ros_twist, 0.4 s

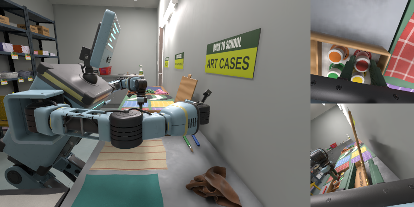R 668 32 205, 3 100 -4, 96 -4 -27, 30. L 363 340 54, 0 0 -100, -10 100 0, 34. Base. Camera 502 -790 398, -3 97 -23, 100 3 2

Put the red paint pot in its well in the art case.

right_twist: {linear: {x: 0.000, y: 0.000, z: 0.000}, angular: {x: 0.00, y: 0.00, z: 0.00}}
right_gripper: {position: 0.030}
left_twist: {linear: {x: 0.000, y: 0.000, z: -0.019}, angular: {x: 0.00, y: 0.00, z: 0.00}}
left_gripper: {position: 0.031}
cmd_vel: {linear: {x: 0.000, y: 0.000}, angular: {z: 0.000}}
